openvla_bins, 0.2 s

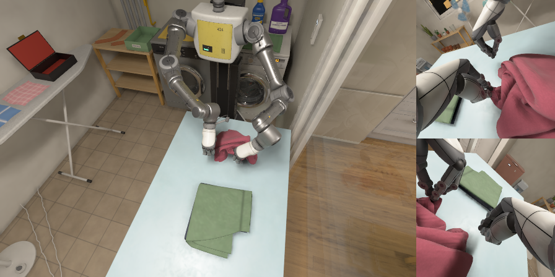R 19 75 1077, 4 60 80, -16 79 -59, 0, tips 19 49 130, 26 54 135, 6 46 131, -11 55 131. L 164 99 1050, 0 48 87, 96 -25 14, 0, tips 18 -45 135, 27 -56 136, 6 -52 133, -11 -51 131. Base. Camera 986, -4 -61 -80

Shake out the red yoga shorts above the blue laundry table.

125 123 122 128 129 129 0 127 116 134 130 135 132 128 131 129 128 128 128 128 125 120 126 125 124 0 129 123 125 128 131 127 128 129 127 128 128 128 128 128 128
